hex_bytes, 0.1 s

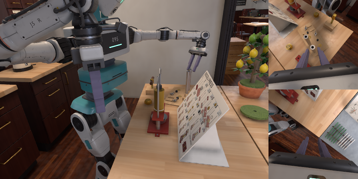R -111 222 414, 0 100 0, 29 0 -96, 42. L 404 397 1209, -40 87 -31, -61 0 79, 38. Base. Camera 571, -2 41 91, 100 6 0

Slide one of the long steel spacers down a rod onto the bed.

800800800800800800AC080080087F800800800B36800800800
